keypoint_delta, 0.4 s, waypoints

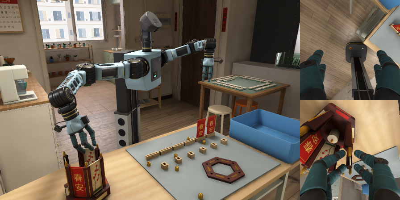R -251 448 772, 37 93 -3, 7 1 100, 18, tips 18 -17 131, 19 17 131, -19 17 131, -19 -16 131. L 378 329 1441, 0 100 0, -37 0 -93, 112, tips 19 66 131, 19 -66 131, -19 -66 131, -19 66 131. Base. Camera 620, 0 32 95, 100 1 0

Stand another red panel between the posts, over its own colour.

R575449547500501499500500508t500500500i500500500m500501500r500499500 L500500501501500499501500499 B500499500
